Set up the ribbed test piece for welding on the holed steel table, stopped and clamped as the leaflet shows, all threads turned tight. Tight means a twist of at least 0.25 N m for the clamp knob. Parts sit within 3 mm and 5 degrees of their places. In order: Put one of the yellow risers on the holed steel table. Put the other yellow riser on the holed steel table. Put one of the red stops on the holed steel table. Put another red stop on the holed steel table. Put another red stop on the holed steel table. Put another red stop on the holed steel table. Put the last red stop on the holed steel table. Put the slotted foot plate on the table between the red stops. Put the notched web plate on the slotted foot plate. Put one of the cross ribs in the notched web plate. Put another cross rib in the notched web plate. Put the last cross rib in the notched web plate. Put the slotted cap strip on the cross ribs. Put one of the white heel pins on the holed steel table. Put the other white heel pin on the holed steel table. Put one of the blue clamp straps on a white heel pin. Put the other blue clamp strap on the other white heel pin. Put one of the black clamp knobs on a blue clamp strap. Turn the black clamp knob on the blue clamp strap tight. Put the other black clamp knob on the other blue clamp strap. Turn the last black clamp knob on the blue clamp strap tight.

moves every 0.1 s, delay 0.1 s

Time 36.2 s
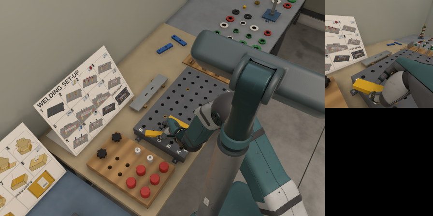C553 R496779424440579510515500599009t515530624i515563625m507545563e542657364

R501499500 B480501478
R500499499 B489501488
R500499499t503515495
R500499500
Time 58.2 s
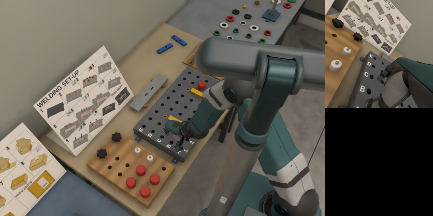C553 R509780415499600501437499578033t515513624i515580626m506543574e549645374

R474500446499487500500
R474500445499486500500
R474499446499486500500
R475499449499486500500
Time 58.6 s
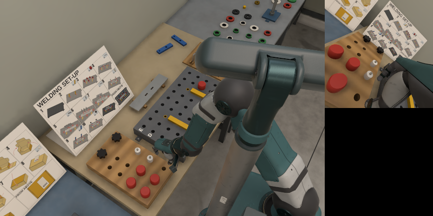C553 R497780391500600500422500563033t515513624i515580626m506543574e540642362

R480503459499489500500
R486510471499493500500
R491511483499496500500
R495507492
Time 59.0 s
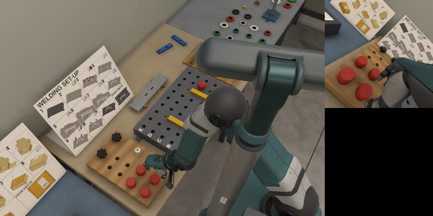C553 R492783379500600499415501553033t515513624i515580626m506543574e535644357

hold
R500500499
hold
hold
R501509500
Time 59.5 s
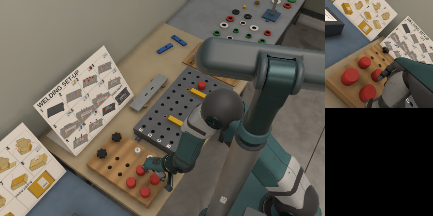C553 R491784378500600499415501553033t515513624i515580626m506543574e534645357

R503517500
R503519500
R501515500
R500509500
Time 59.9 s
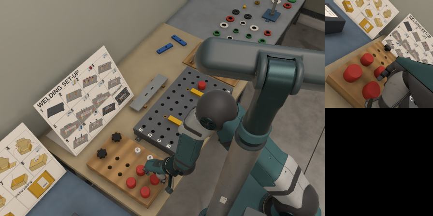C553 R492789378500600499415501553033t515513624i515580626m506543574e531649359

hold
hold
Rt500505500i500495500
hold
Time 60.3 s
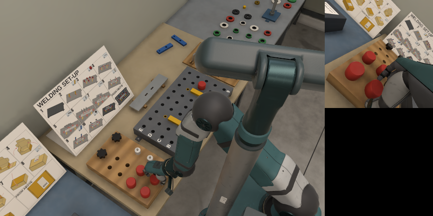C553 R492791378500600499415501553033t515513624i515580626m506543574e530651360

Rt500505500i500495500
Rt500504500i500494500
Rt500504500i500493500
Rt500504500i500494500
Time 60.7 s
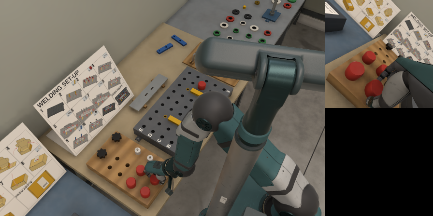C553 R492791378500600499415501553025t515519624i515574626m506543574e530651360

Rt500504500i500499500
Rt500509498i501489497m500501499
Rt501518496i502480494m501500497
Rt502526493i504472491
R501497500m500500497
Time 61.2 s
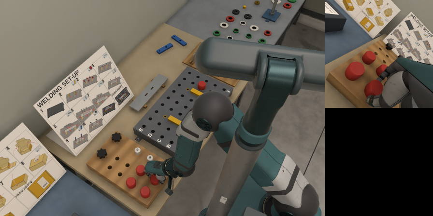C553 R492791378500600499415500553021t515521624i515570625m506543573e530651360

R501482500t502526492m500500497
R502468503500501500500m500500497
R506466517500504500500m500500497
R510473533500508500500
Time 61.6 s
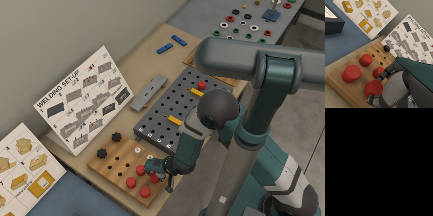C553 R492783379500600499416500554020t515522624i516570625m506543568e536643357

R512486547500511500500t503526493i503473491m500500497
R515495553500513500500
R517500555501513500500m500500497
R517500556501512500500
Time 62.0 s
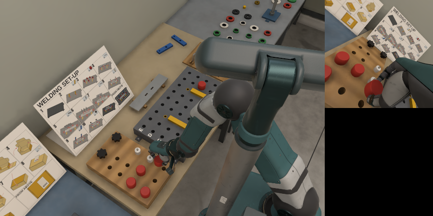C553 R497778395500600499424500565020t515521624i516570625m506543565e542641362

R518501556501512500500
R518500556501511500500m500501499
R518500555501510500500
R518500555501510500500
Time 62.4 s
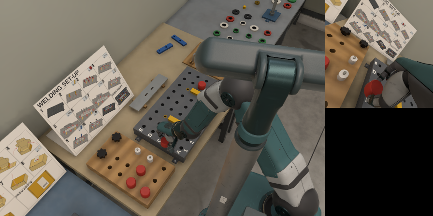C553 R503778417499600500436500577020t516521624i516570625m506544564e547644372

R517501556501510500500
R517501556501509500500
R518500555501509500500
R518499554501508500500
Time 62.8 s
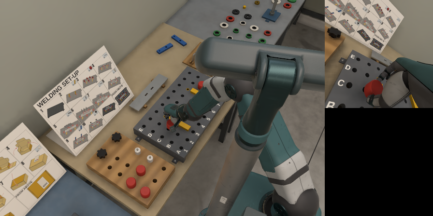C553 R510779443499600500448500585021t516521624i516570625m506544563e553651383

R518500554501508500500
R517500555501507500500
R517500555501507500500
R517500554501506500500
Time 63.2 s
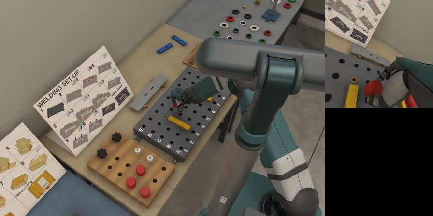C553 R517779465499600500458499591021t516521624i516570625m506544563e557659391

R516500551501506500500
R515502547501505500500
R511508533501504500500
R506514518
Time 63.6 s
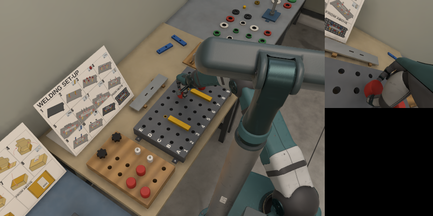C553 R523780485500600500465499594021t516521624i516570625m506544563e560670398

R503511507
R501505502
hold
hold
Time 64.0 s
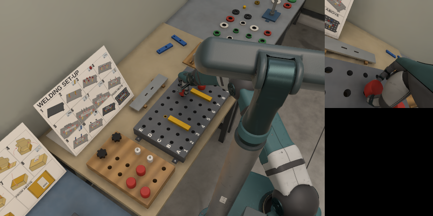C553 R524784488500600501466499594021t516521624i516570625m506544563e560673399

hold
R499500500
R499500500501499500500
R499502500
R499503500
